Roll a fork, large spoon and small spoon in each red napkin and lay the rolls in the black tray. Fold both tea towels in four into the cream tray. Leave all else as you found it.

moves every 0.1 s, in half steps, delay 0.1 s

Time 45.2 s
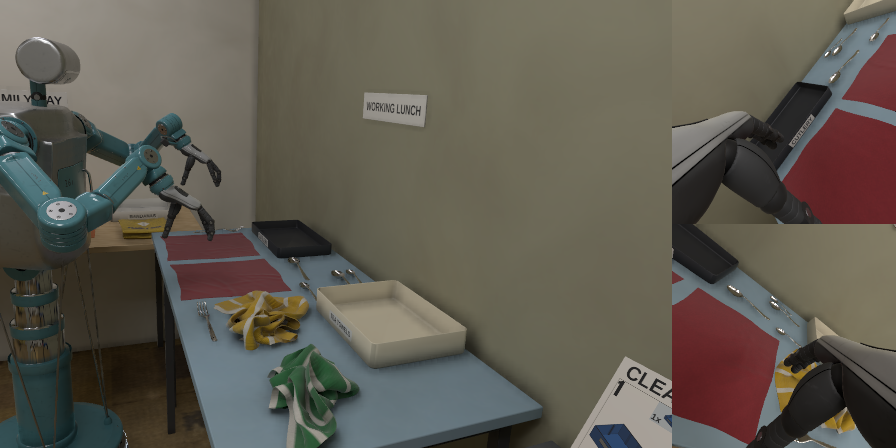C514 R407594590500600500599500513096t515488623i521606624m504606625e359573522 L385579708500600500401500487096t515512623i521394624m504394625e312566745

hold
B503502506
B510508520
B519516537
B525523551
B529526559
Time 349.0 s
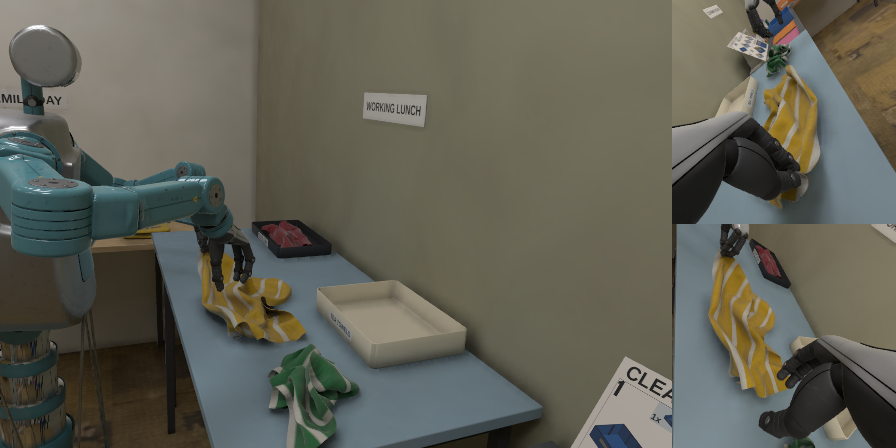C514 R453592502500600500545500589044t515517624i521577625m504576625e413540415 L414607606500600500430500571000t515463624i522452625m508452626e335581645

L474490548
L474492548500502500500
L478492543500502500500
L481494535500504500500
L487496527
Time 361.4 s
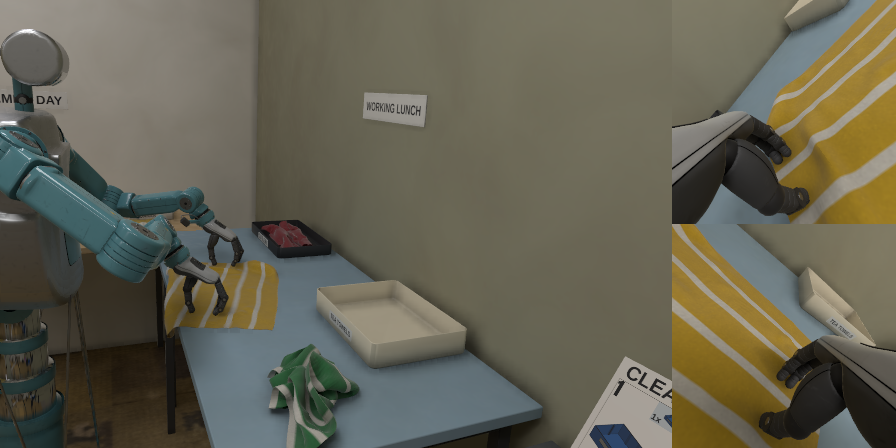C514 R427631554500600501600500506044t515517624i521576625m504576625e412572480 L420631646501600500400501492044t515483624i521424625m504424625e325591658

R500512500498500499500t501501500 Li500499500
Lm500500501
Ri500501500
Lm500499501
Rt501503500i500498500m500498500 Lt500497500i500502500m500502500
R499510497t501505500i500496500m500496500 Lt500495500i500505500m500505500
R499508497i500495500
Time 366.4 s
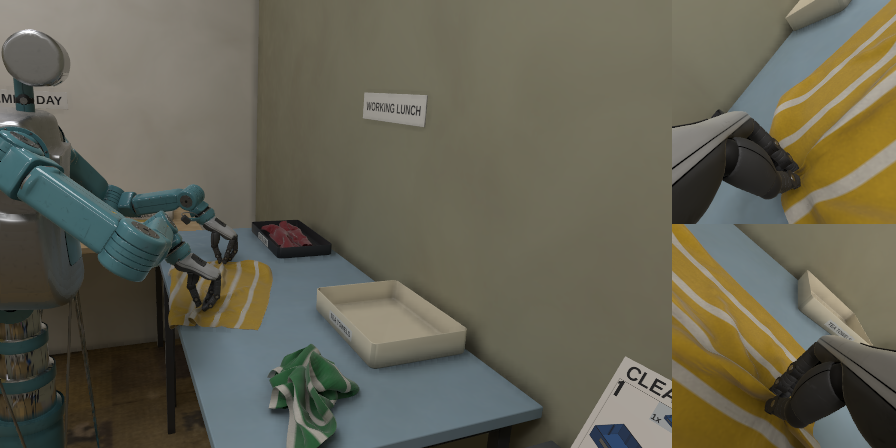C514 R427627554500600500600500508000t516533624i522547624m507547625e413571480 L420628646500600500400500491000t514464625i520451625m505450625e325591658

R520442499499492497500 L501450503500494500500
R525442502500490496500 L503446503502494496500
R531444504500490494500e513464490 L505448504502492494500
R537448504502490494500e512462492 L505448504500492494500
R541450506502490494500 L506448502500492496500
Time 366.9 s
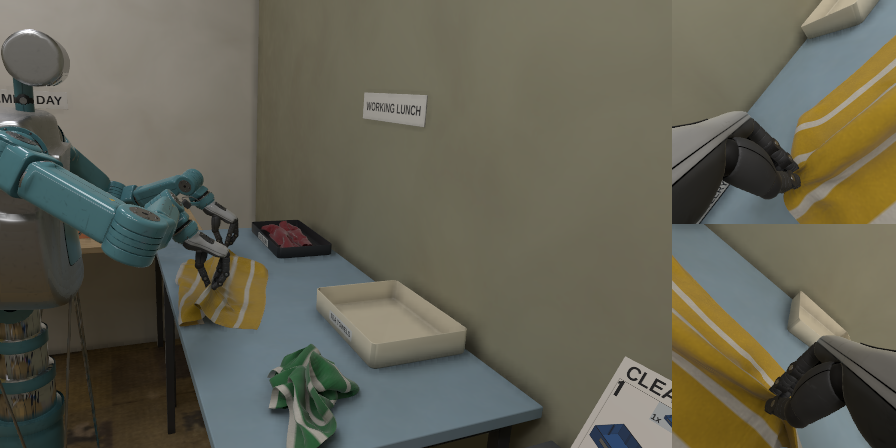C514 R435611555504600501598496517000t516533624i522547624m507547625e416561477 L421613647503600501401503485000t514464625i520451625m505450625e328587660

R540452508500490494500 L507448503502492496500
R540450508500490494500 L509446504502492494500
R540452508500490494500 L509448504500492494500
R539450510503490493500 L507448503501490492500
R539450511504490491500 L507450503503490493500
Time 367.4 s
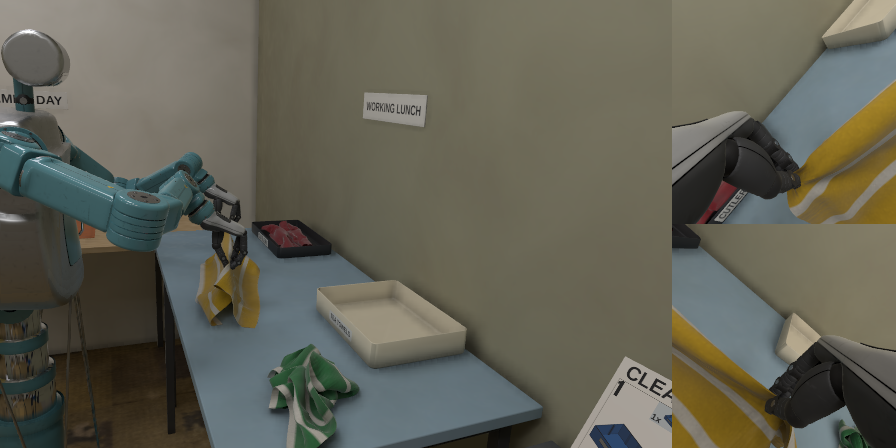C514 R446598557510600502596490526000t516533624i522547624m507547625e418554475 L423600648508600502403509477000t514464625i520451625m505450625e332584661

R537450511504492491500 L508448501504490491500
R539450511504492491500 L509448504503490488500
R539450511505492489500e504474500 L509448504503488488500
R539450511503492488500 L509450504504488491500
R537454511502492490500 L507450503504490491500
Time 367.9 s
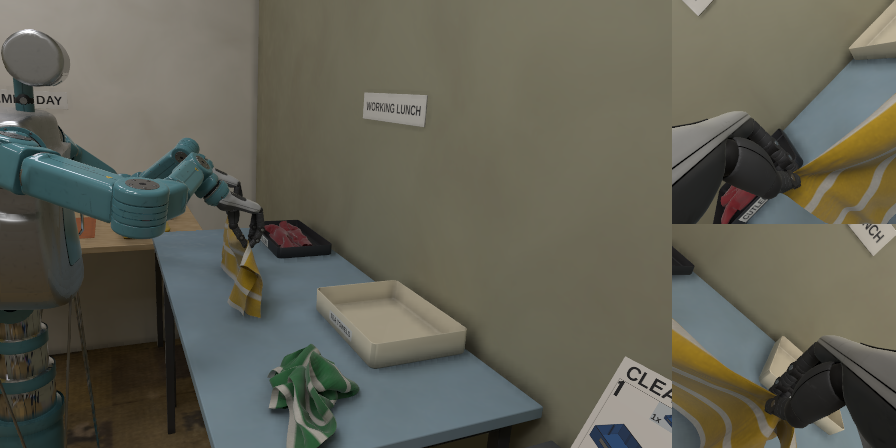C514 R455586560517598506593481532000t516533624i522547624m507547625e419550475 L425587649517598506407517469000t514464625i520451625m505450625e335582661

R534460512504492491500 L507456503504492491500
R528466511503494493500 L507464503503492493500
R520474508502496494500 L506474502502494494500
R515482506502496496500 L504480502502496496500
R507490503 L502488501
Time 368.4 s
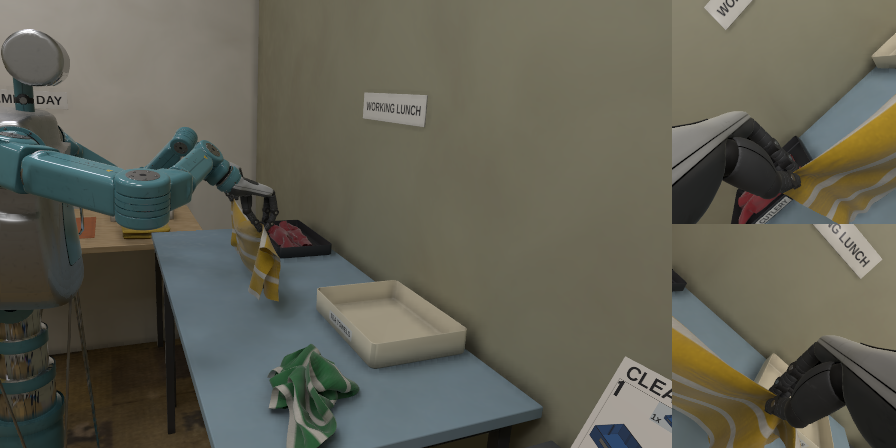C514 R463577563523597510589475537000t516533624i522547624m507547625e420546476 L427577650523597510410525463000t514464625i520451625m505450625e340578661

hold
hold
R500502500
hold
hold
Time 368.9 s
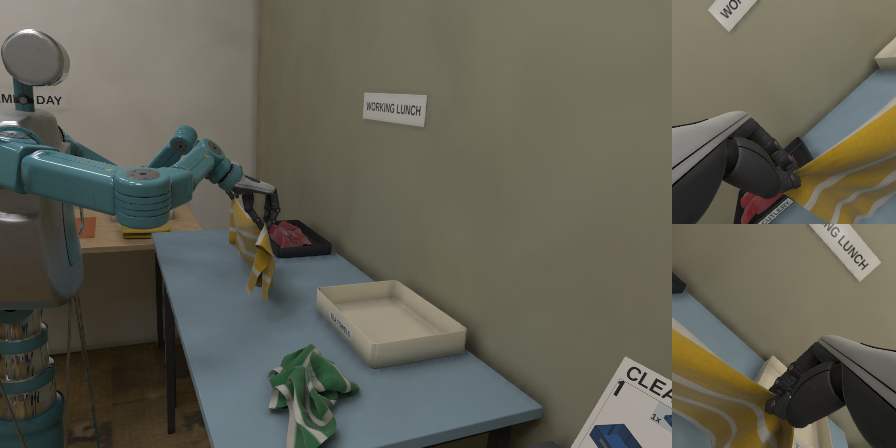C514 R463576563524597510589474537000t516533624i522547624m507547625e420546476 L427576650523597510411525463000t514464625i520451625m505450625e340578661

hold
hold
hold
hold
hold
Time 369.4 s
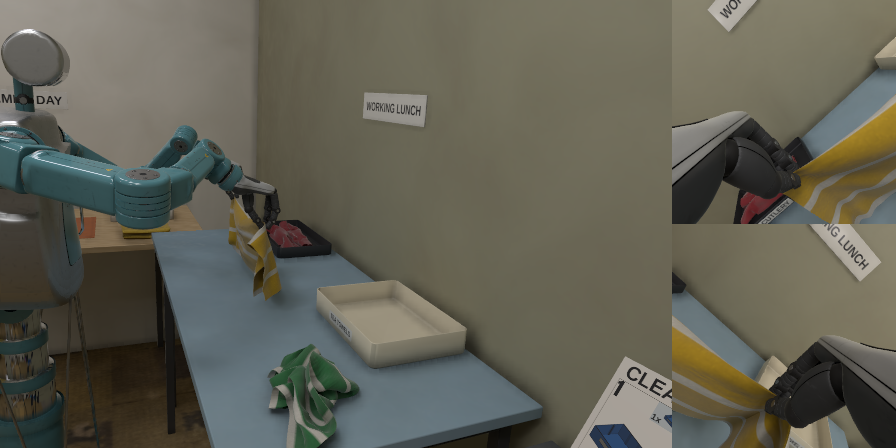C514 R463576563524597510589474537000t516533624i522547624m507547625e420546476 L427576650523597510411525463000t514464625i520451625m505450625e340578661

hold
hold
hold
hold
hold
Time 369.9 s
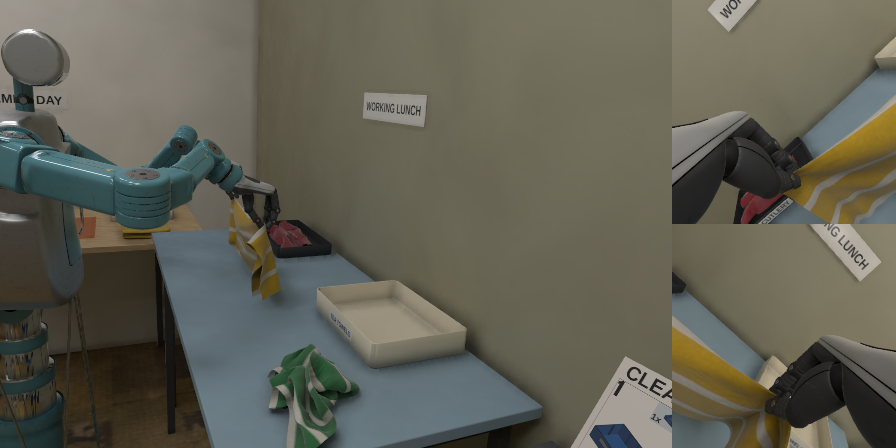C514 R463576563524597510589474537000t516533624i522547624m507547625e420546476 L427576650523597510411525463000t514464625i520451625m505450625e340578661

hold
hold
hold
hold
hold
